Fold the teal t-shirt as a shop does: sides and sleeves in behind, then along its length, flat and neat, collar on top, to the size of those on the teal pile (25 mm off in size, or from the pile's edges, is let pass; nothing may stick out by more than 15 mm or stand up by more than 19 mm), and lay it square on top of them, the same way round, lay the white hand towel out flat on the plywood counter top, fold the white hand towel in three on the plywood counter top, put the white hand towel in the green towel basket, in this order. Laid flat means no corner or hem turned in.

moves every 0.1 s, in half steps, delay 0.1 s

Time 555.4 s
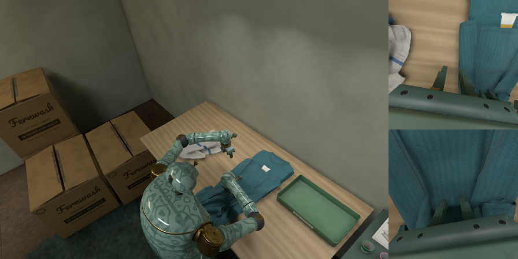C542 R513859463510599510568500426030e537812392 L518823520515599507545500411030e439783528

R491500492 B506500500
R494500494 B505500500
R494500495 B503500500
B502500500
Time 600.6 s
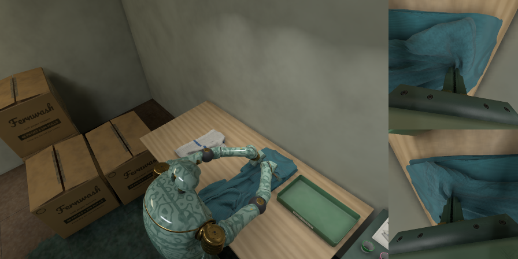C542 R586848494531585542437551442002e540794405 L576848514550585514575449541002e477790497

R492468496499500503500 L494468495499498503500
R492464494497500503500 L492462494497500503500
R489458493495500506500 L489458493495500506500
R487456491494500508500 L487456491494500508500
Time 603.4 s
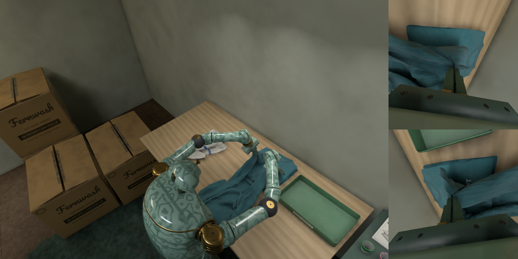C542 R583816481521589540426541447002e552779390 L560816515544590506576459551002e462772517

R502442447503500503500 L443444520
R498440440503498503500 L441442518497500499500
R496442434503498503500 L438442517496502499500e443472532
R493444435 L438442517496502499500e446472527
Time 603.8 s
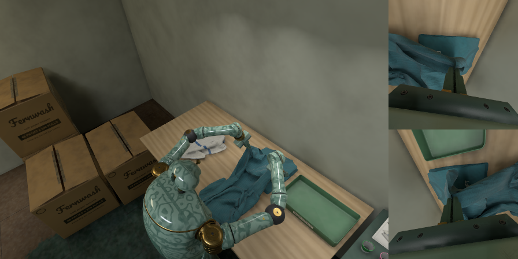C542 R583803469519589542425541448002e557774377 L547803520546589504575459552002e449767525

R493446435501498502500 L440446516e442474522
R492452442501498502500 L445452513497502499500
R492460452 L455460510
R496480472501500502500 L475478506
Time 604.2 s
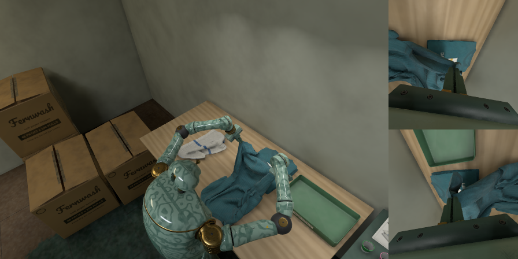C542 R581792456518588544425541448002e558770365 L534792523547588502575459552002e438763530

hold
hold
R500498500
hold
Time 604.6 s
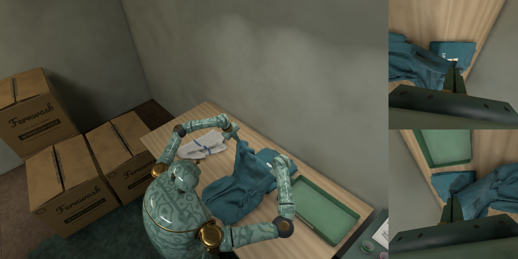C542 R581791454517588544425540448002e559770364 L533791523547588501575459552002e438762530

hold
R499498498
R499496498
hold
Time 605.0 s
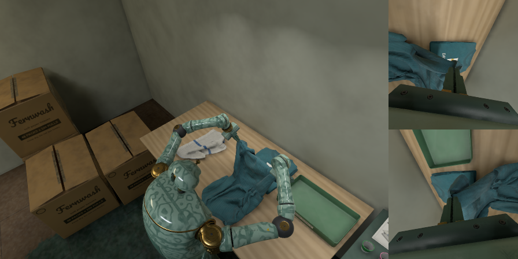C542 R581791453517588544425540448002e559769364 L533791523547588501575459552002e438762530

hold
hold
hold
hold
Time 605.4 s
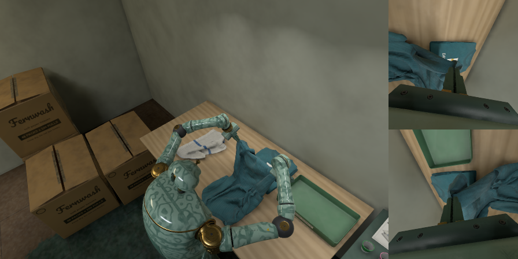C542 R581791453517588544425540448002e559769364 L533791523547588501575459552002e438762530

hold
hold
hold
hold
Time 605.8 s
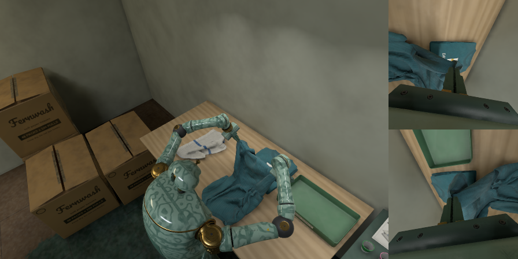C542 R581791453517588544425540448002e559769364 L533791523547588501575459552002e438762530

hold
hold
hold
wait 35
R487490485499500503500 L482488495499500503500
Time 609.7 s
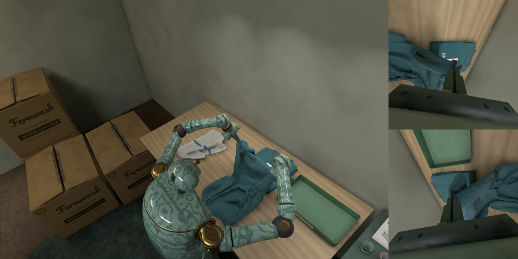C542 R581791453517588544425540448002e559769364 L533791523547588501575459552002e438762530

R477480472497500503500 L465480488497500503500
R470476463497500503500 L455476483497500503500
R465478463495500506500 L451476484495500506500
R464480459496500508500 L449480482494500508500
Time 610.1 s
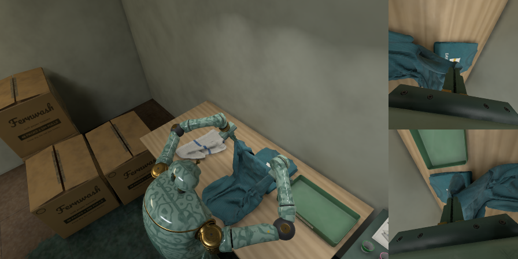C542 R576787447515589542424538447002e559766358 L525787521545589500576462553002e431760531

R461484456496500508500 L445484479494500508500
R456486451494500508500 L440486477496500508500
R453490450492500509500 L438488475494500508500
R453494450492500509500 L435492472492500509500
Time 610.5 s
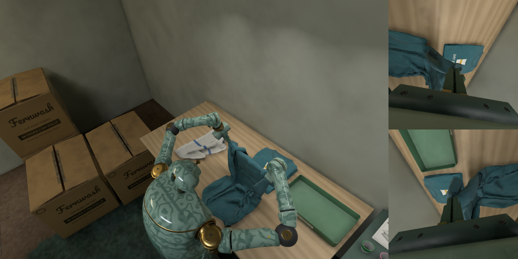C542 R567784438511591539422532446002e558763349 L513784516541591496578468554002e423757532

R451496448492500509500 L432498471493500511500
R445502446491498511500 L431504467491500513500
R443512444488498516500 L430510463489500518500
R440526443487500519500 L428526464488500521500
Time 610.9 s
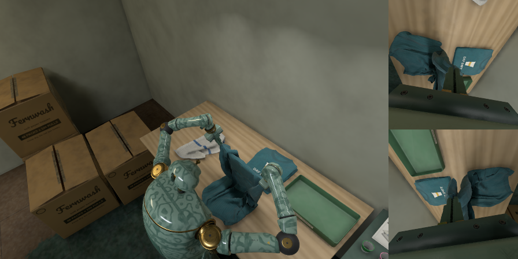C542 R556784427504594534420523444002e556761341 L498784509533594491580477556002e414757533

R440542443486500521500 L426542462488500521500
R439556444484500522500 L425556460486500521500
R439564444484500522500 L427566462486500521500
R440570449484500522500 L431570465486500521500
